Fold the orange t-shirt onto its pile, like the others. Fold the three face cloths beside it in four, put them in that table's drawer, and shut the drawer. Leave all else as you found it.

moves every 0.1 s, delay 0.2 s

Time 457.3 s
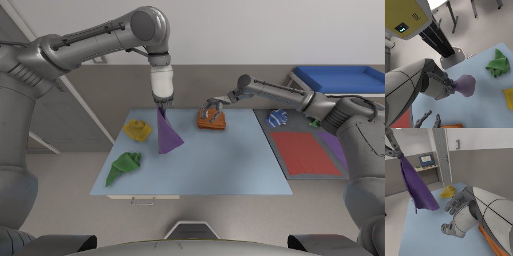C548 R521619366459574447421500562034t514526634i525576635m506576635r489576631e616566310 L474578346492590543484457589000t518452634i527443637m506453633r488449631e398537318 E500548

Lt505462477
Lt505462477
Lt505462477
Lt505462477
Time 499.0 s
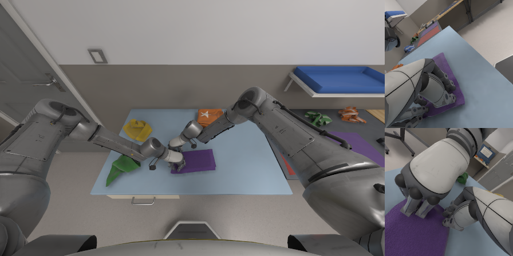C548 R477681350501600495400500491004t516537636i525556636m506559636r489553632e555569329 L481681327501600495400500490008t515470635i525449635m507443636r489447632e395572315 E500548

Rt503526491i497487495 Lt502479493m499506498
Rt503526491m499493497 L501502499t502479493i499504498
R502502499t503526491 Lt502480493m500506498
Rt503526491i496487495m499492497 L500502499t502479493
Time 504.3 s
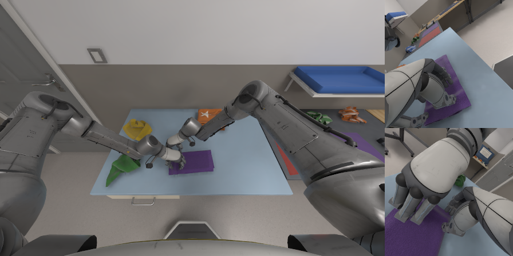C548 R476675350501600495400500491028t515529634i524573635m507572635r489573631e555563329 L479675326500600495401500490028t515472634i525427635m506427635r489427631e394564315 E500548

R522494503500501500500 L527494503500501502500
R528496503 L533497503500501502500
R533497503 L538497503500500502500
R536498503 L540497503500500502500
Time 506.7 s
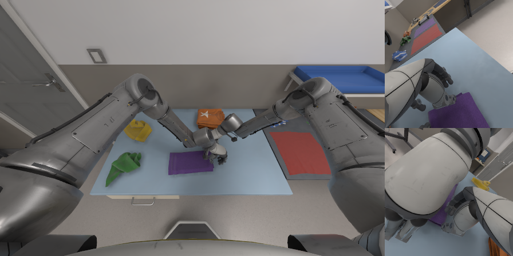C548 R528675357500600495400499493028t515529634i524573635m507572635r489573631e593559324 L536675333489599494401488494028t515472634i525427635m506427635r489427631e458559329 E500548

hold
hold
R497500498 L496500498500500501500
R495501497 L493501497
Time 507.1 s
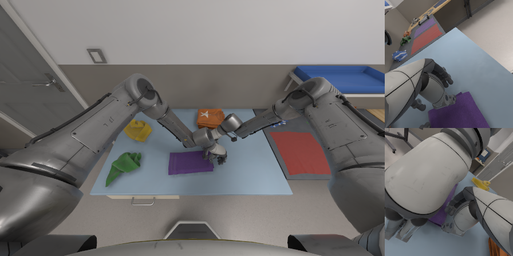C548 R528675357500600495400499493028t515529634i524573635m507572635r489573631e593559324 L536675333489599494401489494028t515472634i525427635m506427635r489427631e458559329 E500548

R493503496 L491502496
R492504495 L490504495
R493506496500500499500 L491505495
R495506497 L493506496
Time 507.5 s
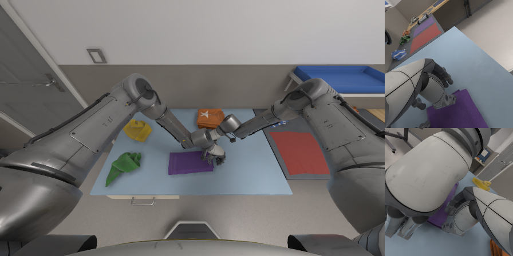C548 R526676356500600495400500493028t515529634i524573635m507572635r489573631e592560324 L533676332488599494401488494028t515472634i525427635m506427635r489427631e456559329 E500548

R497506498 L495506497
R498505498 L497505498
hold
R499500499 L499500499
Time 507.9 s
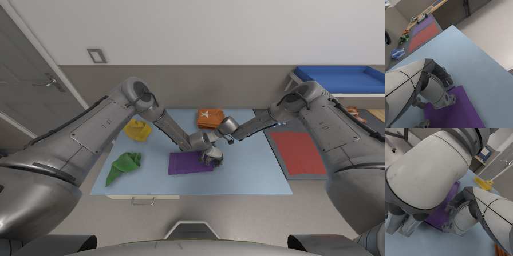C548 R525679355501600495400500493028t515529634i524573635m507572635r489573631e591563324 L531679331488599494401488494028t515472634i525427635m506427635r489427631e454562329 E500548

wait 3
R499501499 L499500499
R499502499 L499501499
R499502498 L499502499
R499501498 L499502499
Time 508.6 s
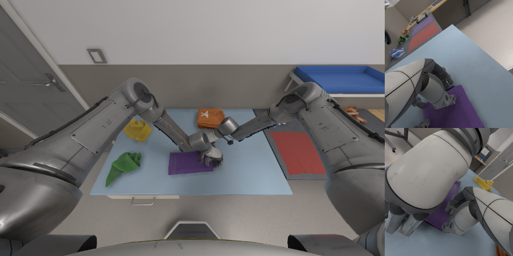C548 R524680355501600495400500493028t515529634i524573635m507572635r489573631e591564324 L531680331488599494401488494028t515472634i525427635m506427635r489427631e454562329 E500548

R499501499 L499502498
R500502499 L499502498
R500502499 L499503499
R499502499 L498503499
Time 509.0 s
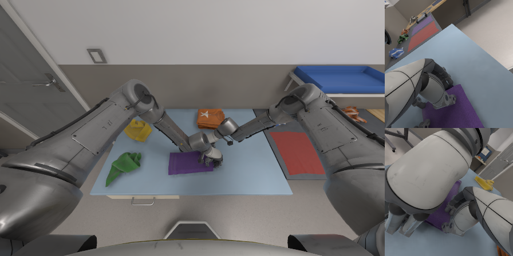C548 R524681355501600495400500493028t515529634i524573635m507572635r489573631e590565324 L531681331488599494401488494028t515472634i525427635m506427635r489427631e454564329 E500548

L498502499t500499500i500499500r500501500
R500501499m499501500 L499502499t500494499i500502500m500501500r500504500
Lt501489497i499505499m500503499
Ri501500501 Lt501486497i499506499
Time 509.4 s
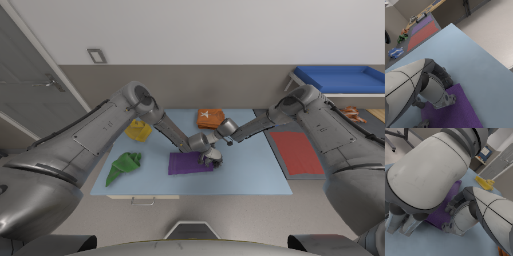C548 R524682355501600495400500493027t515529634i524572635m507572635r489573631e590566324 L531682331488599494401488494027t515471634i525427635m506428635r489428631e454565329 E500548

Rt500499500 Lt500490498m500503500r500502500
Lt500497499i500501500m500501500
Lt499500500r500502500
L499501499500499500500t499502501i501499501r500502500
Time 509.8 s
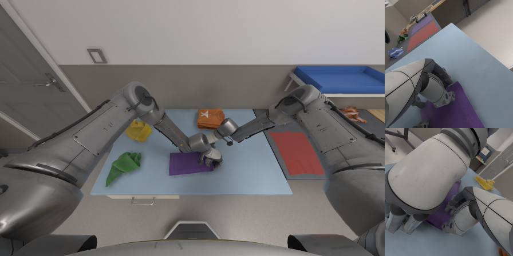C548 R524682355501600495400500493027t515529634i525572636m506573635r489573631e590566324 L531682331488599494401488494015t517462632i524432634m506430634r489431631e454565329 E500548

Rt500501500i500497500m501499500r500498500 Lt499501501
R498501499t501504500i500494499m501496500r500495500 L498501499t500494499i500503500m500503500
R497501499i500493499r500495500 L497501499t501487496i499507498m500505499r500501500
R496502499m500496500r500495500 L496501498t501485496i499508498m500506499r500502500
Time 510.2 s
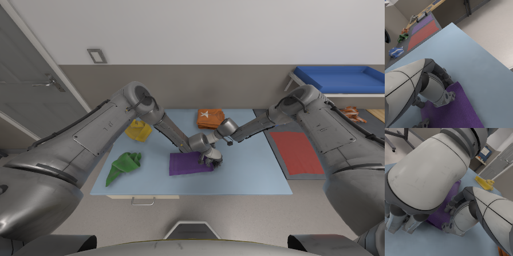C548 R524682355500600495400500493027t515529634i525571636m506572635r489572631e590566324 L531682331488599494401487493016t516464633i525432635m506430634r489433631e454565329 E500548

R496501499t501504500i500496500m500496500r500495500 L496501498t501486496i499507498m500506499
R496501500i500496500m500496500r500495500 L496502499t500489496r500502500
R496502500t501504500i500496500m500496500r500495500 L497502499t500490496i500506498m500506498r500503500
R496501499t501505500i500496500m500496500r500494500 L497501498t500490497m500506498
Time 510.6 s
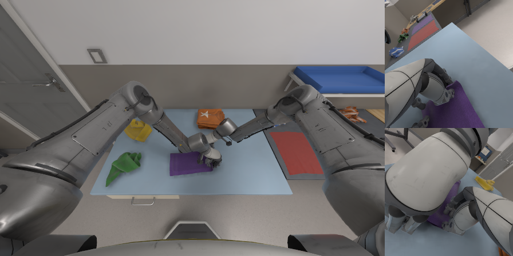C548 R523682355501600495400500493017t515532634i525564635m507566635r489566632e589566325 L530682331488599494401488493006t518457631i524436634m507432635r489434631e453565329 E500548

R496501499i499496500m500496500r500494500 L496502498t500491497
R497502500t501506499i499496500m500496500r500494500 L497501499t500491497i499507498m500506498
Rt500502499i500495500m500495500r500494500 L498501499t500491497r500503499
Ri500495500m500495500r500494500 Lt500490497
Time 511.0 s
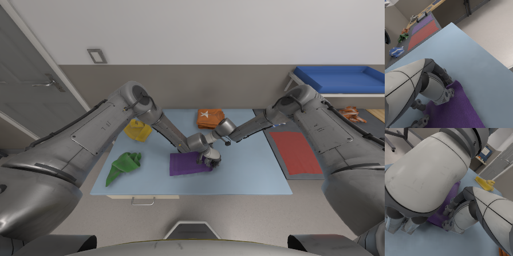C548 R521682355501600495400500493012t516533635i525560635m507562635r489558632e588566325 L529682331488599494401488493005t518456631i525436634m507433635r489435632e452564329 E500548

Ri500494500m500495500r500495500 Lt500490497
R500501499i499493499m499494500 Lt500490497
Rm499494500 Lt500490496i499508498m499507498
R500502499i499496499m500496499 Lt500490496r500503500
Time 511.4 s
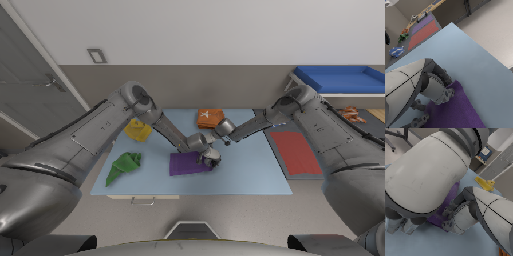C548 R521681355501600495400500493009t515532634i526556636m507557636r489552632e588566325 L529682331488599494401488493004t518455632i524436634m507433635r489436632e452564329 E500548

Rt501511498i498494498m500498498 Lt500489496
Rt502519495i497490496m500497497 Lt500489496i499508497r500503500
Rt503524492i497487494m499496497 Lt500488496m500507497
Rt502520493 Lt500488496i499508497r500503499
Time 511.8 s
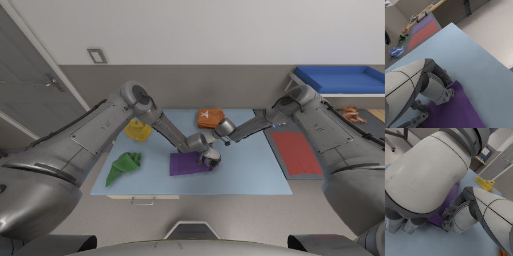C548 R521682355501600495400500493000t516536634i525553635m506552634r489551632e588566325 L529682331488599494401488493004t518456632i524437635m506434636r489437632e452564329 E500548

Rt501514495m500497499 Lt500488496
Rt501513495i496491496 Lt500488495
Rt501513495 L499501498t500488495
R499498499t501513495 L498498498t500488495
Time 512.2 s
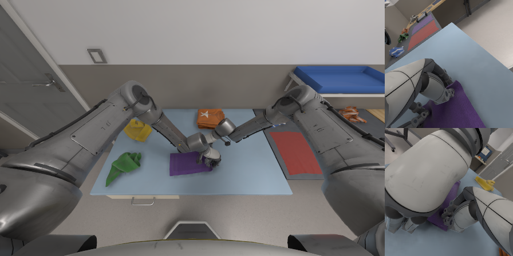C548 R521682355501600495400500493000t518543632i526551634m506551633r489551632e588566325 L529682331488599494401488493004t518456632i524437635m506434636r489438632e452564329 E500548

R498494499t501513496 L496495498t500488496
R498490499500500499500t501513495i497489495 L495490499500501499500t500488496
R497487499t501513495m500497499 L494487499500501498500t500488495
R496485499499500498500t501514495 L494485499500500498500t501488495i499509497
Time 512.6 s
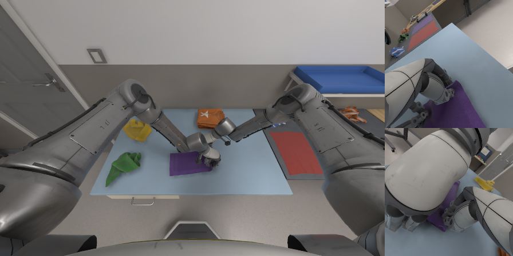C548 R521680355501600495400500493000t518544632i524552635m506551634r489551632e588565325 L528681331488599494401488493004t518456632i524437635m506434635r489438632e451563329 E500548

R496485499t501514495i498488495 L494485498500500498500t501488495
R497488499500500499500t501514495 L495488499t501488495
R499492499500500499500t501514495i497488495m499496498 L497492499500500499500t501488495
R500496499t501515494i496494496m499498498r500504500 L499495499t501488495
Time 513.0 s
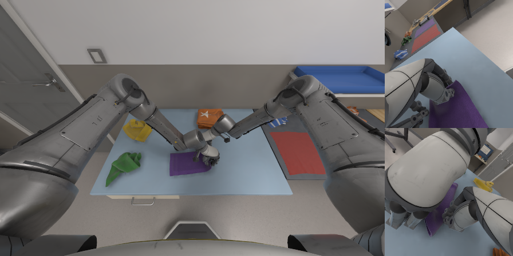C548 R520674355503600494400503493000t518544633i527550635m507551634r489551632e587558326 L526674331491599494401490494004t518456632i524437635m506434635r489438632e446559330 E500548

R499498499t501515494 L499498499t501488495
Rt500507498i497497498m500501500 Lt501488495
Rt499497501i499500500m500502501 Lt501488495
Rt499496501i499500500m500502501 L499499499t501488495
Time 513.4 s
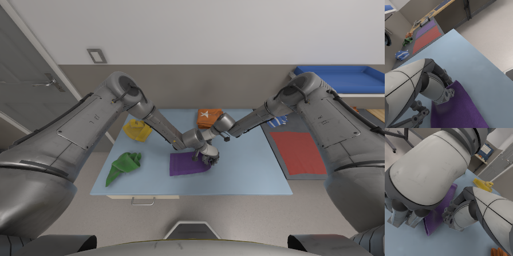C548 R520673355504600494400503493000t518545632i525553635m506551634r489555632e587557326 L525673331491599494401491493004t518456632i524437635m506435635r489438632e445558330 E500548

R499496501498500500500t499493501i501505501m500507501r500506500 L498495498500500499500t501487496
R499491504495500501500t498487501i502515501m501516501r500515501 L495491498500500498500t501487496
R498487507492500501500t497483501i501520501m500520501r500519500 L492488499500500497500t501487495
R498486508491500501500i500519500m500515500r500512499e488503503 L489486499500500496500t501487495i499509497m500508497r500503499
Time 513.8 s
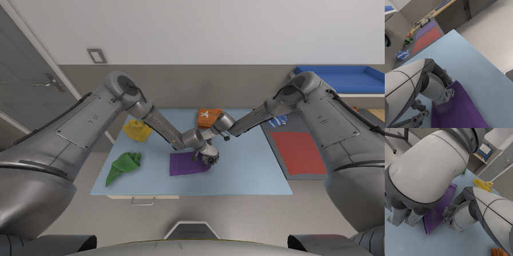C548 R519672355503600492400503493000t517540633i525556636m506556635r489558632e586557326 L525672330492600494401492493004t518456632i524437635m506435635r489438632e444558330 E500548

R498485508490500501500i499510499m500510500r500509499e490507502 L488486499500500496500t501487495
R498486507489500500500t500498500e489509501 L488486498500500496500t501487495
R498486506489500499500e488513502 L487487498499500497500t501487495
R498487506489500499500e487514501 L486488498499500497500t501487495
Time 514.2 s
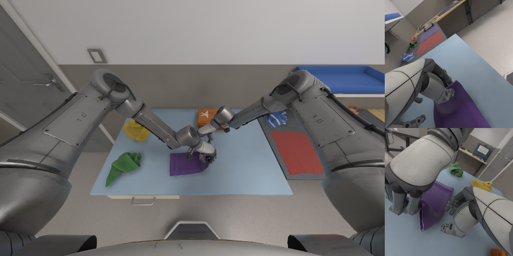C548 R519667358502598478400500493035t514525634i526576636m506575635r489575631e582556327 L521667331497600494400497493004t518456632i524437635m507435636r489439632e436556330 E500548

R499491504491500499500e487514501 L488491498500500497500t501487495
R498494502494500499500e491514500 L491494499t501487495
R499496500497500500500e495510500 L495496499500500499500t501487495
Lt501487495
